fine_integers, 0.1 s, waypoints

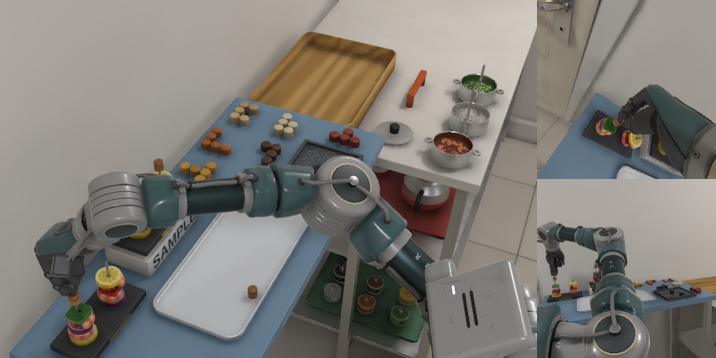R 667 84 136, 1 0 -100, 99 15 1, 0, tips 15 44 124, 24 51 125, 6 52 124, -10 40 64, -21 39 58. Base. Camera 27 513 957, 42 -64 -65, -83 -55 0
66729,8423,13642,20446,23783,125,0,1471,4415,12377,2362,5102,12537,590,5213,12445,-959,4011,6439,-2118,3934,5812,0,0,0

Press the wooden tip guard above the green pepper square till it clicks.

66680,8400,13414,20445,23784,119,0,1655,5688,11906,2204,4433,12261,543,4737,12198,-962,4012,6331,-2105,3928,5729,-8,51,1
